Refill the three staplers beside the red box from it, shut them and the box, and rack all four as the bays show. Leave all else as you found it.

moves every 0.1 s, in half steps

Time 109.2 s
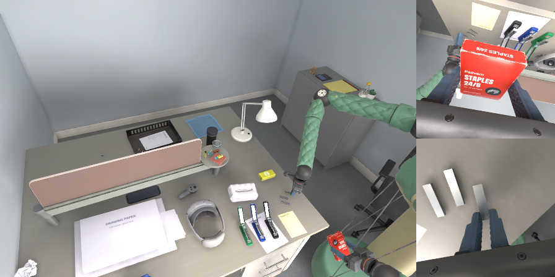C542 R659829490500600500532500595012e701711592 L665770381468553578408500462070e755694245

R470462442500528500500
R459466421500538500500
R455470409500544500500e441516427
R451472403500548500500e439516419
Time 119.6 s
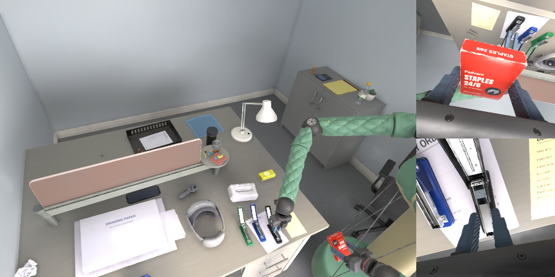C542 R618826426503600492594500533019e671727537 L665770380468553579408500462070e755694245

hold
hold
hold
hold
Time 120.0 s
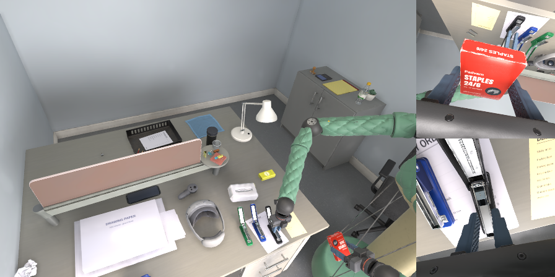C542 R618826426503600492594500533019e671727537 L665770380468553579408500462070e755694245

hold
hold
hold
R502496501500500500528
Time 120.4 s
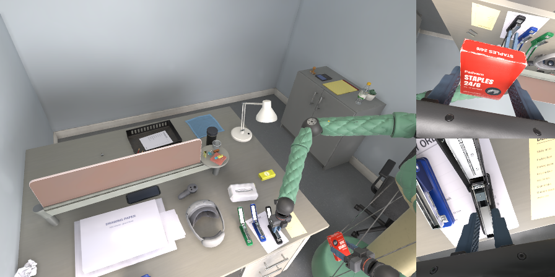C542 R618826426503600492594500533019e671727537 L665770380468553579408500462070e755694245

R502490501
R503478499
R505460496505500503500
R506448490510500503500
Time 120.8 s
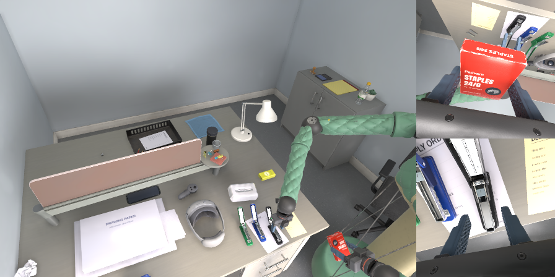C542 R619820425502600494594500533047e670725537 L665770381468553579408500462070e755694245

R506452487511500505500
R505464489510502503500
R505482496
hold
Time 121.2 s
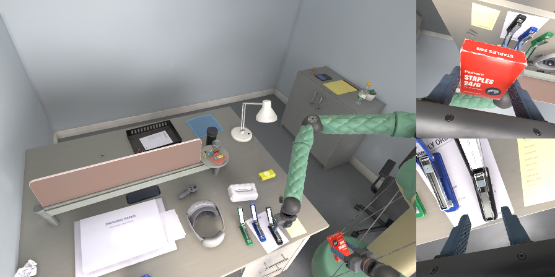C542 R619814423500600500595500533047e668720534 L665770380468553579408500462070e755694245

hold
hold
hold
hold
R503498499
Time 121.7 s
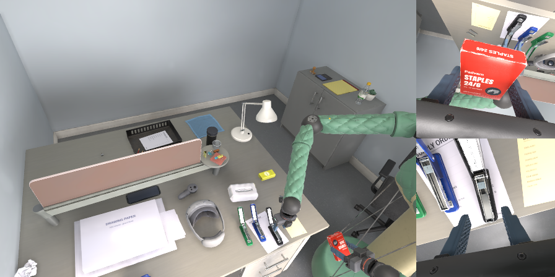C542 R619815423500600500595500533047e668720534 L665770381468553579408500462070e755694245

R503508495e494504475
R506522490e495514469
R510540483500502500500
R514554481
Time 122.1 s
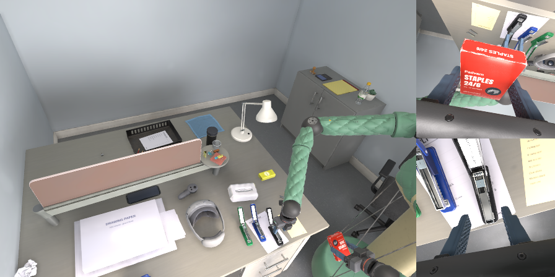C542 R620820420500600500595500532047e668722531 L665770380468553579408500462070e755694245

R508552486500502500500
R506546494
R503536499
R503530502
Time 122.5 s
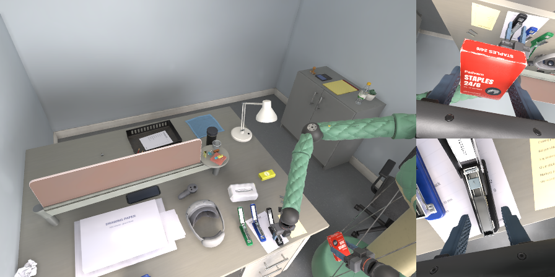C542 R621831418501600500595499531047e669729527 L665770380468553579408500462070e755694245

R501518503
R502510501
hold
hold
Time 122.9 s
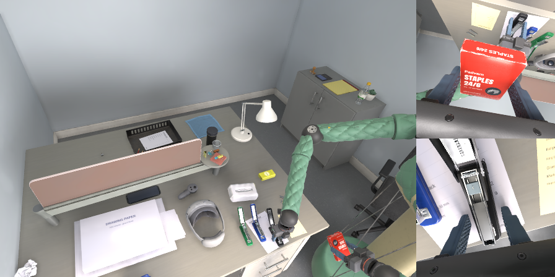C542 R621834418500600500595500531047e670731526 L665770380468553579408500462070e755694245

R502496501499500502484
hold
hold
hold
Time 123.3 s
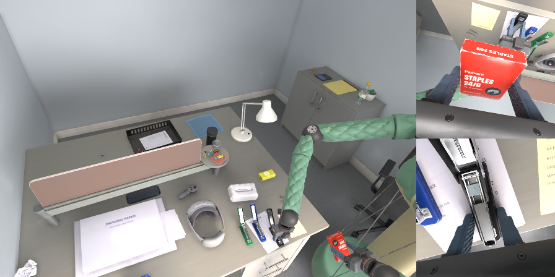C542 R621834418500600500595500531035e670731526 L665770380468553579408500462070e755694245

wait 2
R501496505
R500496512e496498491
R495496520
R493498526
